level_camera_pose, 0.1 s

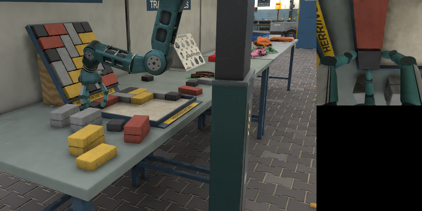R -293 374 1268, -1 100 -1, 53 0 -85, 65, tips 0 -44 152, 38 22 152, -30 17 152. Base. Camera 414, -1 29 96, 100 2 0
R427593567499600499553500415065t500500500i500500500m500500500 B500500500

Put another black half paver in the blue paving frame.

R427590567498600499553500415096t500485501i514508500m481511501
